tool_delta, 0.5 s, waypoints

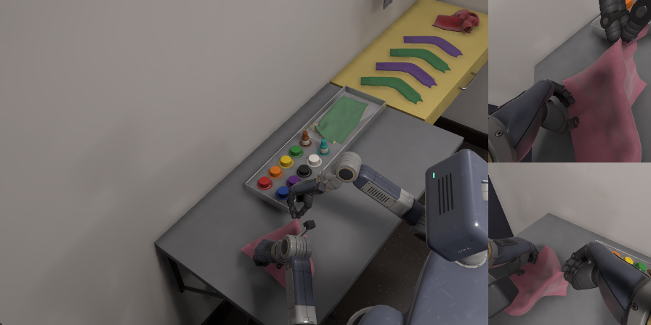R 28 1273 981, -22 92 -32, -82 0 57, 0, tips 15 44 123, 23 54 125, 5 54 124, -10 43 56, -22 42 51. L -58 1373 881, 3 100 5, 77 1 -63, 28, tips 15 -26 124, 24 -68 125, 6 -68 125, -10 -40 66, -21 -39 60. Base. Camera 2207, -8 72 69, 99 11 0

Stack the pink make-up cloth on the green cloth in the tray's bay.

R500500500t502515494i498490496m500495498r500500500l501500501 L499501502500500501505t500503500i500497501m500497500r500500500l500500500 B500500500
